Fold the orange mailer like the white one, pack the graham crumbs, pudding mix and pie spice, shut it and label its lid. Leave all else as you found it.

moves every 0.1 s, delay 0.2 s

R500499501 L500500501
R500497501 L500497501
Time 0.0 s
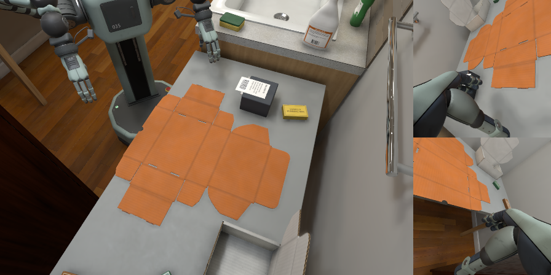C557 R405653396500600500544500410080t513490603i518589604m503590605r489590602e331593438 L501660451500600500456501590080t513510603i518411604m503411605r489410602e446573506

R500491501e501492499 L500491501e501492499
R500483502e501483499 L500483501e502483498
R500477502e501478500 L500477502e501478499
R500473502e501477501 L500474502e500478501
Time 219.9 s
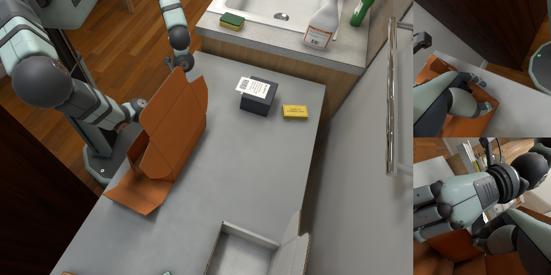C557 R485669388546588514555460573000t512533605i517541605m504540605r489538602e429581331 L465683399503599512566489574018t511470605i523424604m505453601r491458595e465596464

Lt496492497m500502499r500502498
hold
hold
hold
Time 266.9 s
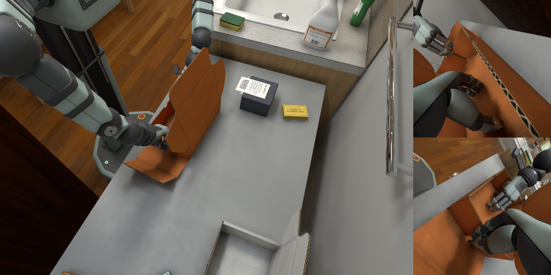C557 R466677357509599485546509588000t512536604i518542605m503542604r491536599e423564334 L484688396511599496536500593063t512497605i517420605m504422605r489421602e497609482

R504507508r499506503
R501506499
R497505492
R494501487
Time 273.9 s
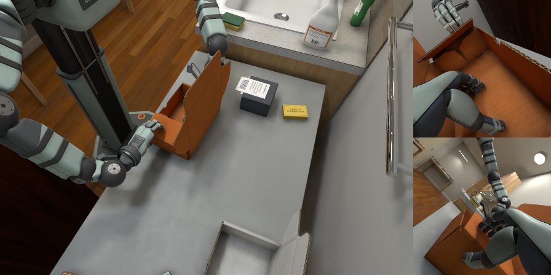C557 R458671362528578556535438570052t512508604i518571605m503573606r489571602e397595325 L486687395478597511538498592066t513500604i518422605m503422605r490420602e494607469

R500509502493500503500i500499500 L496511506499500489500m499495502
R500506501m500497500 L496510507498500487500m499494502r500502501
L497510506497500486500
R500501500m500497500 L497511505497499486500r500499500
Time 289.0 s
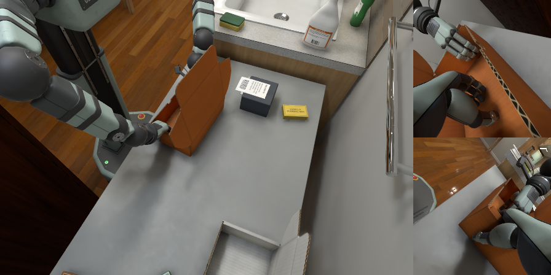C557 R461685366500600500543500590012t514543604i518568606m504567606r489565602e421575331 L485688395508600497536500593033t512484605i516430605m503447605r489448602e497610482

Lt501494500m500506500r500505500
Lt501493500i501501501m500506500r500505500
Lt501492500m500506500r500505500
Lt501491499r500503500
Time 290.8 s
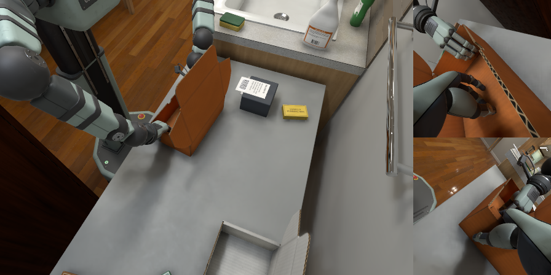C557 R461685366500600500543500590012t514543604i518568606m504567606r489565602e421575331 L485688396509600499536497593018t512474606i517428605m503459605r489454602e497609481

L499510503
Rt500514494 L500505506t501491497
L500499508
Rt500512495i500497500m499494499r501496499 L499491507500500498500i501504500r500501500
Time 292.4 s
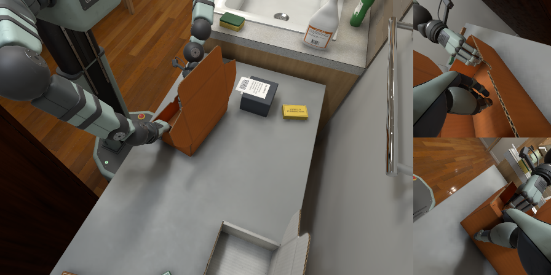C557 R461684367500600500544500590009t514546603i518568606m503566606r490565602e421575331 L484680397513599492536503593000t514461604i518446606m503459605r489458602e499606487

R498500501 L497484496494499497500i500506500
L495480492493498498500i500505500
L493478488492498498500i500506500
L492478485491498499500i500506499
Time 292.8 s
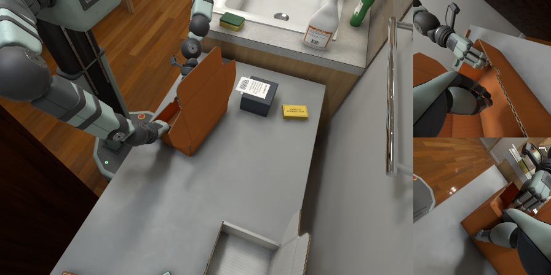C557 R461684367500600500544500590009t514546603i518568606m503566606r490565602e420575331 L483674394517597484535509593000t514462604i518452606m503459605r489458602e499605489

L492479483491498500500t500497499i500504499m500501500e498504497
L492480482492498499500t500495499e498505495
L492482481492498499500i500502499e498504492
L493485480492498500500t500496499e497505490
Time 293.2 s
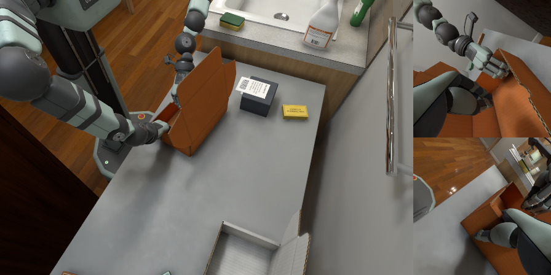C557 R461684367500600500544500590009t514546603i518568606m503566606r490565602e420575331 L480664385519594471532522592000t513462604i518454606m503459605r489458602e499606488

L494490478494498501500t500498499e496505485
L496494476496498501500e495505480
L497496474497498501500t500497499e494505478
L497498473497498501500
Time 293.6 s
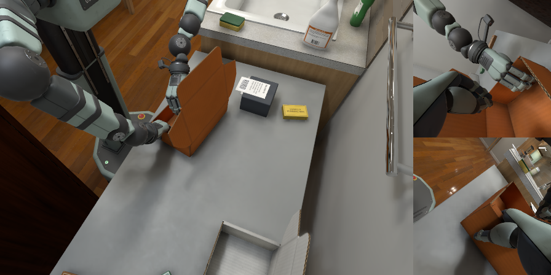C557 R461684366500600500544500590009t514546603i518568606m503566606r490565602e420575331 L478660374519591464528530591000t513462604i518454606m503459605r489458602e498608482

L497499474497498501500
L498500475497499501500
L498507481498499501500
L498516489
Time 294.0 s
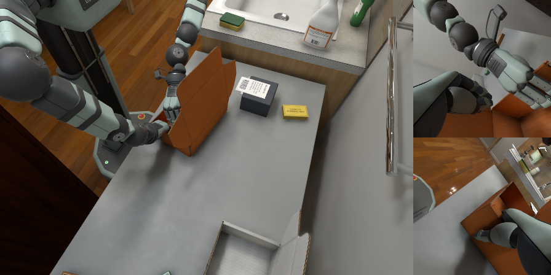C557 R461684366500600500544500590009t514546603i518568606m503566606r490565602e420575331 L477659363518590461526533591000t513462604i518454606m503459605r489458602e494609472

L499513496499500500500
L500505500
hold
hold
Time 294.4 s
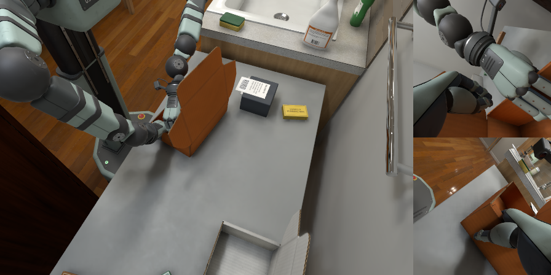C557 R461684366500600500544500590009t514546603i518568606m503566606r490565602e420575331 L477664360518590461525534590000t513462604i518454606m503459605r489458602e492611468

hold
hold
hold
R499498502
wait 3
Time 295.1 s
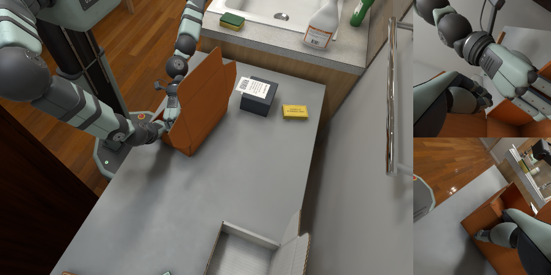C557 R461684367500600500544500590009t514546603i518568606m503566606r490564602e420575331 L477664360518590461525534590000t513462604i518454606m503459605r489458602e492612468

hold
hold
hold
hold
Rr499498500
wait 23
Rt499511495m500494498r501497500
hold
hold
hold
hold
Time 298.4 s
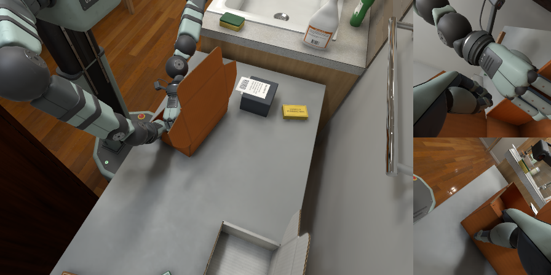C557 R461684367500600500544500590008t514546603i518568606m503566605r490564602e420575331 L477664360518590461525534590000t513462604i518454606m503459605r489458602e492612468

hold
hold
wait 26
L502501507500504500500e501502505
L505503511500508500500
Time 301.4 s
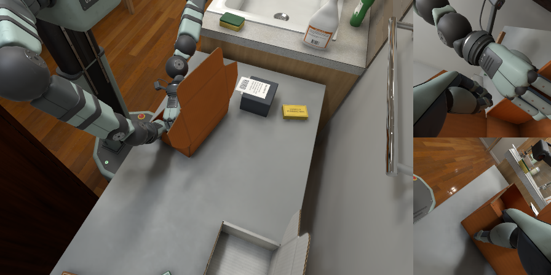C557 R461684367500600500544500590008t514546603i518568606m503565605r490564602e420575331 L477664360518590461525534590000t513462604i518454606m503459605r489458602e492612468

L504506509499506500500
L502507505
R499499501t498511495m501495499r500499500 L499507502
L499504501
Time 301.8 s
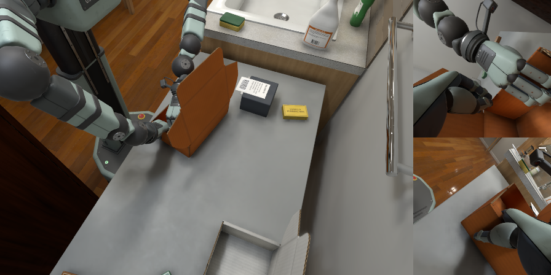C557 R461684367500600500544500590008t514546603i518568606m503565605r490564603e420575331 L479667363515590459532535588000t513462604i518454606m503459605r489458602e493612471

L499503501t500496499i499504499m500502500r500504500
L500504502
R500498502500500500500 L500506502
L500507502501500500500
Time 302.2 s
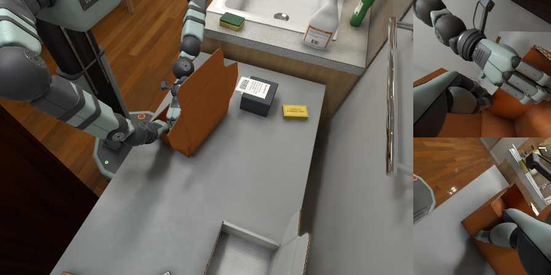C557 R461684367500600500544500590008t514546603i518568606m503566605r490564603e420575331 L478668363515590458533536588000t513462605i517454606m503460606r489461602e492613471

R500498501500500500500
hold
R500498501
hold
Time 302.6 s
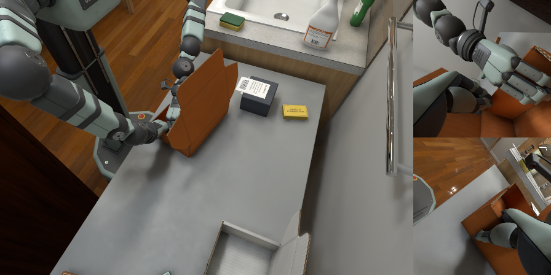C557 R461684367500600500544500590008t514546603i518568606m503565605r490564603e421575331 L478668363514590458533536587000t513463605i517455606m503460606r489462602e492613471

L501507502t500496498i500502499
hold
hold
hold
hold
Rt500511495m500496499
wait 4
Lt500497499
hold
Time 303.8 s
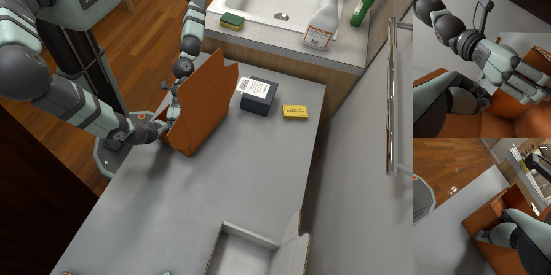C557 R461684367500600500544500590007t514546603i518568606m503565605r490563603e421575331 L478668363514590458533536587000t513463604i518454605m503460605r489462602e492613471

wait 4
Li501502499
hold
hold
R500498501t501511495m500495499r500498499
hold
Rt501515493i500494499m500494499r500498500
Rt503523486i500488498m501491498r500496500
Rt503527483i500487498m501491497
Ri500487498m501491497
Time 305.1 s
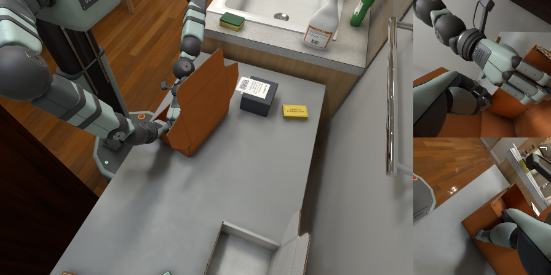C557 R461685367500600500544500590005t514547602i518566605m503564605r489562602e421575331 L478668363514590458532536587000t513462604i518454605m503460605r489462602e492613471

Rm500491497r500499500 Li499503499
Lt500496499
hold
hold
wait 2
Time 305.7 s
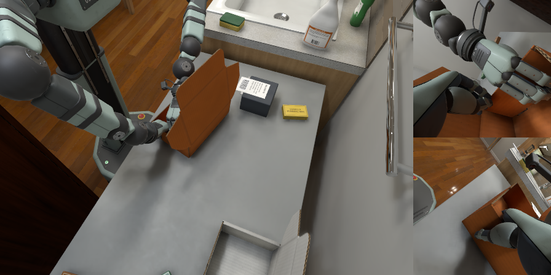C557 R461684367500600500544500590003t515548602i518565605m503563605r489562603e421575331 L478668363514590458533536587000t513462604i517453605m503460605r489462602e492613471

hold
R500497501
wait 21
Rt502524484r500498499
hold
hold
hold
Rr500497499
hold
hold
hold
hold
L500508502
L500509502
L500511503
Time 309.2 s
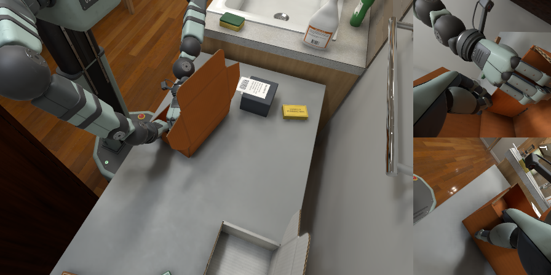C557 R461684367500600500544500590003t514548602i518565605m503563605r489561602e421575331 L478668362514589458533536587000t513462604i517454605m503460606r489462602e492613471

L500512503t500497498
hold
hold
hold
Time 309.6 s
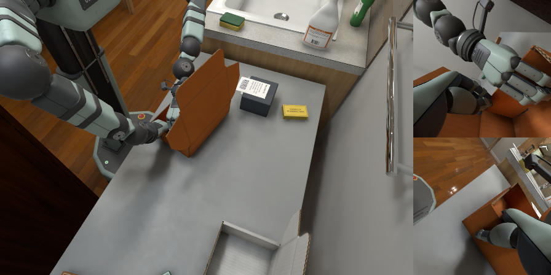C557 R461684367500600500544500590003t514548602i518565605m503563605r489561602e421575331 L478668362514589457533537587000t513463604i517454605m503460605r489462602e492613471

hold
Rt500519489i500493499m500493498
Rt500515492i500496500m500494499r501498500
Rt499512494i500498500m500495499
Rt499510495r500499500
Rt499509496m501496499
Rt499508496i500498500
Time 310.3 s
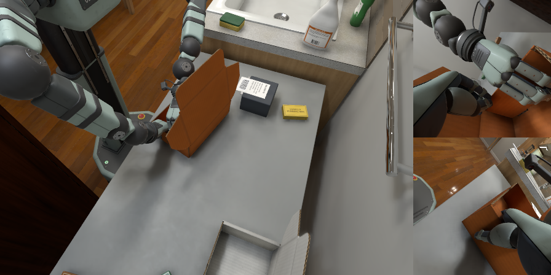C557 R461684367500600500544500590005t514547602i518566606m503563606r490561602e421575331 L478668362514589457533537587000t513463604i517454605m503460605r489462602e492613471

Ri500499500m501497499
Rt499507497m500497499
Rt500507497r501500500 Li500502500
hold
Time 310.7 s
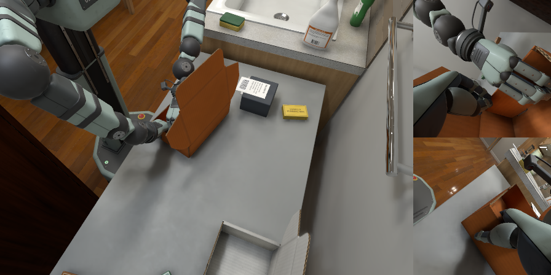C557 R461684367500600500544500590006t513546603i518566606m504563606r489561602e421575331 L478669363514589457533537587000t513463604i517455605m503460605r489462602e492613471

Rt500507497i500500499m500498499 Lt500497499
Rr500499500 Li501501500
Rt500506497
R500499499
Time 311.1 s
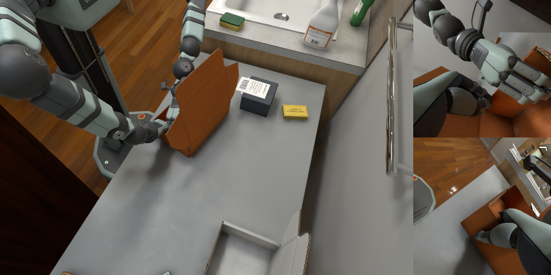C557 R461684367500600500544500590006t513546603i518567605m503563605r490562602e421575331 L478669363514589457533537587000t513463604i517455605m503461605r489462602e492613471

hold
Rt500506498i500499501
Rm500497499
hold
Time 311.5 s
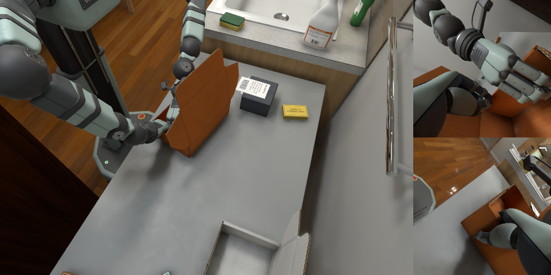C557 R461684367500600500544500590006t513547602i518567605m503564605r490562602e421575331 L478669363514589457533537587000t513463604i518455605m503461605r489462602e492613471

Ri500499500 L500511502
Rt501505498 L500512502
hold
hold
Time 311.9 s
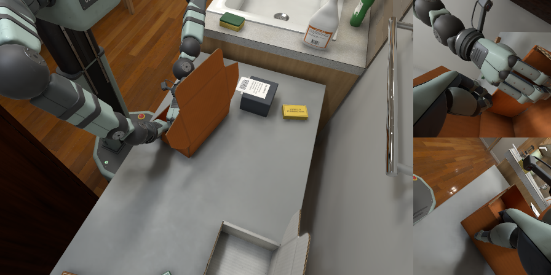C557 R461684367500600500544500590006t514547603i518567606m503564605r490562602e421575331 L478669362514589457532537587000t513463604i518455605m503461605r489462602e492613471

hold
hold
L500512502m500499499r500496500
hold
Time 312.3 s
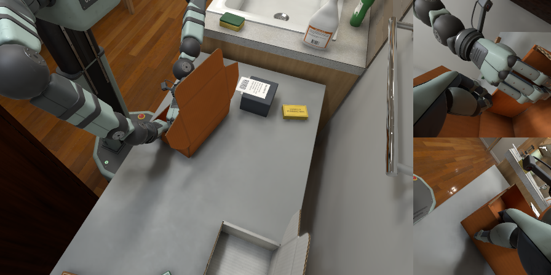C557 R461684367500600500544500590006t514547603i518567606m503564605r490562602e421575331 L478669362514589457532537587000t513463604i518455605m503461605r489462602e492613471

hold
hold
hold
Rt500503499m500498500r500499500
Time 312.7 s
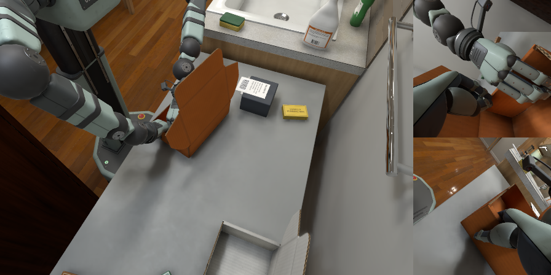C557 R461684367500600500544500590006t514546603i518567606m503564605r490562602e421575331 L478669362514589457532537587000t513463604i518455605m503459605r489458602e492613471

Rt500501500i500499500m500499500r500499500
Rt500499500i500501500m500501500r500501500
hold
R500500500i500502500m500502500r500502500
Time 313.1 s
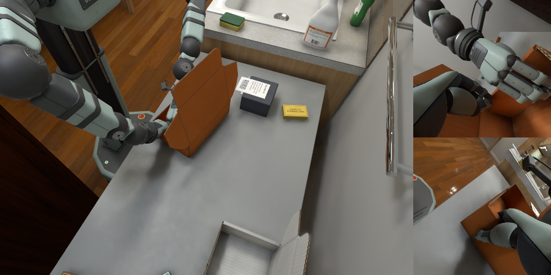C557 R461684367500600500544500590007t514545603i518567606m503564605r490562603e421575331 L478669362514589457532537587000t513463604i518455605m503459605r489458602e492613471

Rt500499500i500502500r500502500
Rt500495500i500505500m500505500r500505500
Rt499485501i500508500m500508500r500507500
Rt499483501i500510500m500510500r500510500
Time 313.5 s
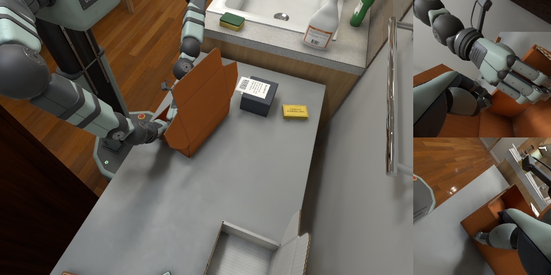C557 R461684367500600500544500590012t514544603i518570606m503567605r490565603e421575331 L478669362514589457532537587000t513463604i518455605m503459605r489458602e492613471

Rt499475502i500510500m500511500r500510500
Rt499474501i500508500m500511500r500511500
R500500500t499477500i500507499m500511500r500511499
Rt500483499i500506498m500510499r500510499
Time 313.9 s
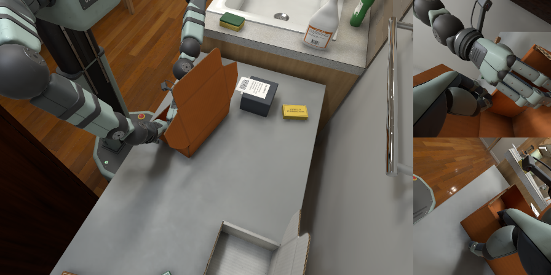C557 R461684367500600500544500590050t513519605i518583606m503580606r490577603e421575331 L478669362514589457532537587000t513463604i518455605m503459605r489458602e492613471

Rm500505500r500505500
Rt500495500i500503499r500501500
Rm500499500r500498500
Rm500498500
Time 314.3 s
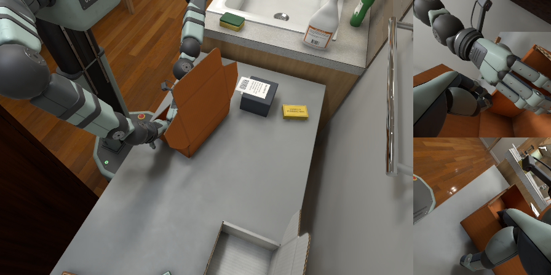C557 R461684367500600500544500590074t512501604i518589604m503588605r490584602e421575331 L478669362514589457532537587000t513463604i518455605m503459605r489458602e492613471

Ri500498501m500497500r500498500
Rm500497500r500498500 L500509502
Ri500497501m500497500r500497500 L500505502
Ri500497501m500497500r500497500 L500500502
Ri500497501m500497500r500497500 L500495502
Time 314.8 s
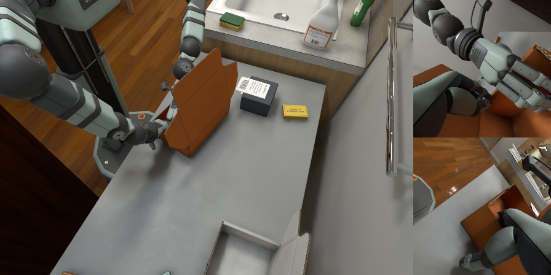C557 R461684367500600500544500590071t512501605i518587605m503584605r490582602e421575331 L478669363514590458532536588000t513463604i518454605m503459605r489458602e492613471

Ri500497500m500497500r500497500 L499490504i499502499
Ri500498500m500497500 L498485510e505496509
Rm500497500 L498484515t500497499
Ri500500499m500497500 L498484517
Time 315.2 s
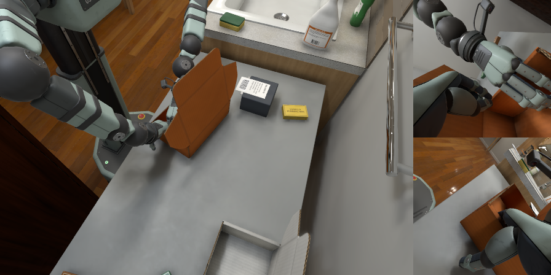C557 R461684366500600500544500590068t513501605i518583606m503581605r490578602e420575331 L478665365515590459533535588000t513463604i518454605m503459605r489458602e494611473

Ri500499500m500497500 L498488514
Ri500498500 L499494507
Ri500497500
Ri500497500
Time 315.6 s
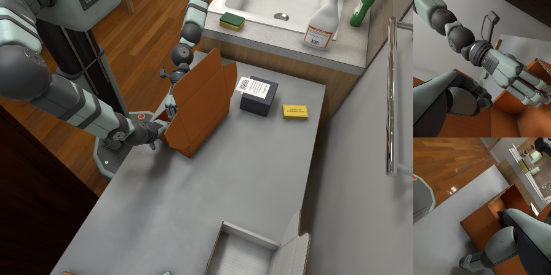C557 R461684367500600500544500590066t513501605i518582605m503578605r490578602e420575331 L478661370515590459533535588000t513462604i518454605m503459605r489458602e496609478

Ri500497500
Ri500498500
hold
R499500503 Li500503499
Lt500497499
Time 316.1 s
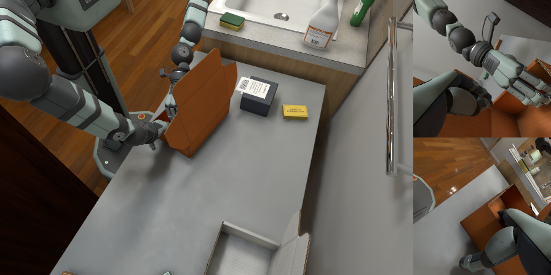C557 R461684367500600500544500590064t513501605i518578605m503578605r490578602e420575331 L478661369515590459533535588000t513462604i518454605m503459605r489458602e496609478

hold
hold
R498499502 L499500502
R497499503500501500500 L497500503500501500500t500496499 B502497503
R495499505 L495499505 B504494506
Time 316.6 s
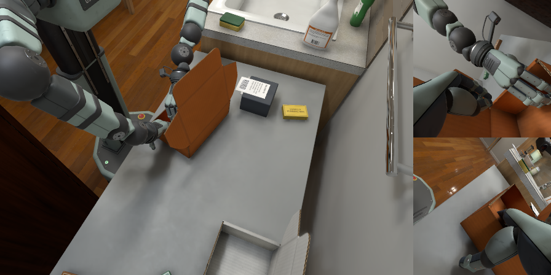C557 R461684367500600500544500590064t513501605i518578605m503578605r490578602e420575331 L477661369515590459533535588000t513462604i518454605m503459605r489458602e496609478

R493500505500502500500 L494499505500502500500 B505492509
R492500506500502500500 L493500505500502500500 B506491510
R491499508500502500500 L491500506500502500500t500497499 B507489511
R491499508500502500500 L491499507500502500500 B507489511
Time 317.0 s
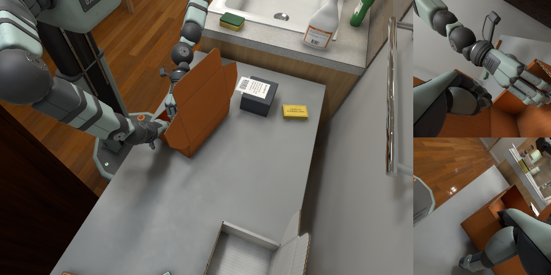C557 R461684367500600500544500590064t513501605i518578605m503578605r490578602e423575327 L478661370515590459533535588000t513462604i518454605m503459605r489458602e497609478

R492500507499502500500 L492499506500502500500 B507491510
R494500506499502500500 L494499505500502500500 B505493508
R496499505 L496499505 B503495505
Le498504501
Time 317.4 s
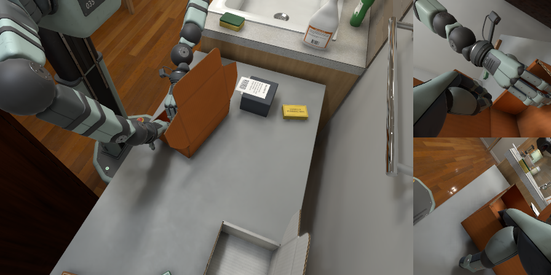C557 R461684367500600500544500590064t513501605i518578605m503578605r490578602e426575322 L478661369515590459533534588000t513462604i518454605m503459605r489458602e497609478

hold
hold
L500500501
hold
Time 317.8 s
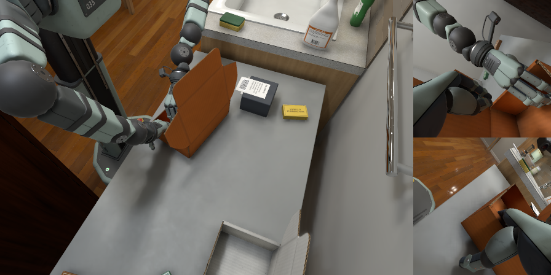C557 R461684367500600499544501590064t513501605i518578605m503578605r490578602e426574322 L477661370515590459533535588000t513462604i518454605m503459605r489458602e496610478

hold
hold
hold
Rt500498500i500502500m500502500r500502500 L504498522t500498499i500502499r500499500
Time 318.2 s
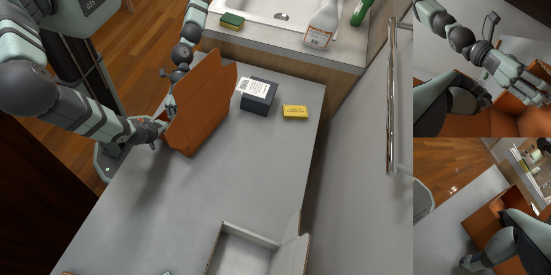C557 R461684367500600500544500590064t513501605i518578605m503578605r490578602e426575322 L477661369515590459533534588000t513462604i518454605m503459605r489458602e496610478

R499497501t500494500i500505500m500505500r500505500 L508497543t499509502i500492502m499491503r499490502
R499484503t500491500i500506501m500509500r500508500 L510496550t499529503i501478503m498471503r499476503e502493548
R499470503 L510496550t500537502i500468501m500464501r500461500e498493548
R498465502i500504500r500504500 L511495549503500500500t500535499i499470498m501467498e497488544
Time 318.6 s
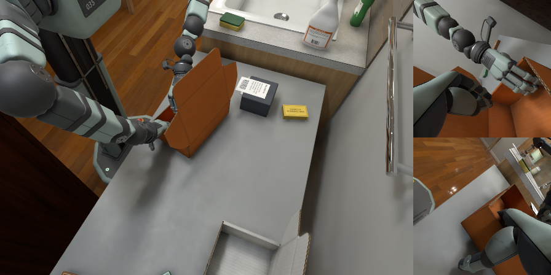C557 R461681367500600500544500590074t512496604i518583605m503583605r490583602e426572322 L481660384515590459532535588012t512471606i518445607m502449607r488448604e497607492

R496466499500501500500 L512494546505499501500
R493471489500507500500 L513494545506499501500m501491498r501492498
R489477477499515500500 L513495545506499501500i500498499
R485484463498525499500 L513494546506499501500
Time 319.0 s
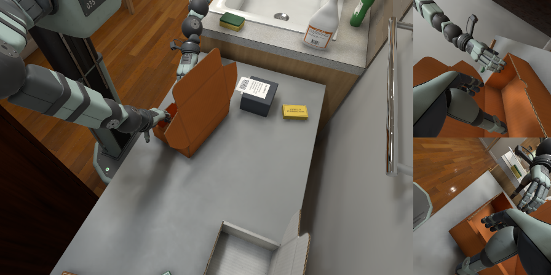C557 R459667365500600499548501588080t512492604i518585606m503587605r490587602e417561319 L486658405514593465531529590076t512505605i517416606m503416606r489417603e496600511

R483489451498532499500 L513494547507499502500
R489494446498534500500 L513494546507499502500e485485531
R499498445498534500500e462508497 L513494545506499501500
R507501444498535500500e476509498 L515495546506499501500
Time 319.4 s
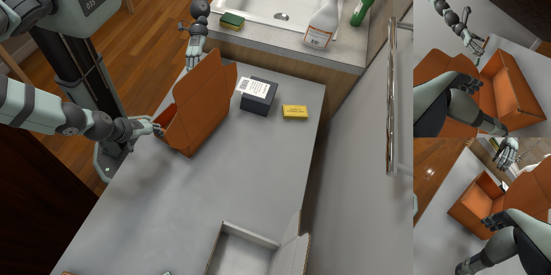C557 R454662342500600497585502553080t512492604i518585606m503587605r490587602e393559315 L493655428513596475529520594078t512506605i518416605m503415605r490415602e490591527

R511501443497535501500e491507499 L515495543506500501500
R511501442497535501500 L508497527504500501500
R508501443497535500500 L502499509
R502500446497535500500
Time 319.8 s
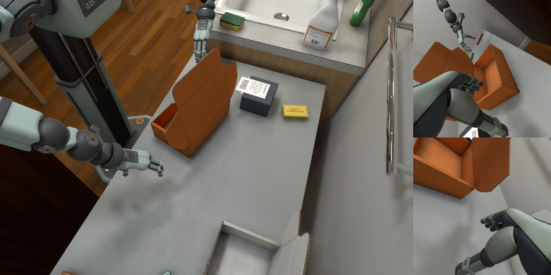C557 R458662319497600495600503508080t512492604i518585606m503587605r490587602e386562314 L498654443512598482528515595078t512506605i518416605m503415605r490415602e483586536

R495500450498535501500
R488499455498535502500e503503499
R482498459498535502500e504503499 L499499501
R477499462499535502500
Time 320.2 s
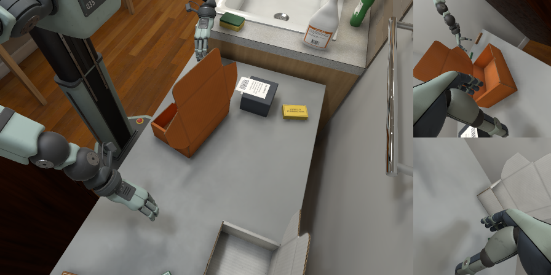C557 R456663297492600494589504455080t512492604i518585606m503587605r490587602e387563314 L498654442511598482528514595078t512506605i518416605m503415605r490415602e483586536

R475499461498536502500
R474499462498536502500
R473500464499535501500
R470500465499535502500
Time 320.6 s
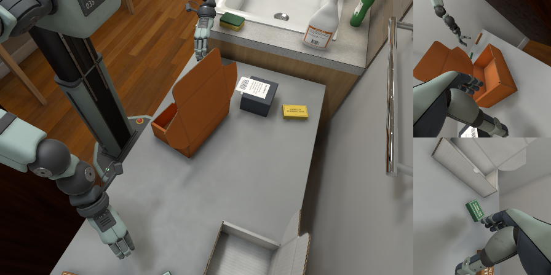C557 R446663279488599498553505416080t512492604i518585606m503587605r490587602e391563314 L498654443511598482528514595078t512506605i518416605m503415605r490415602e483586536

R466501466500535502500
R464502468500535502500
R463504471500534502500
R467512476500530501500
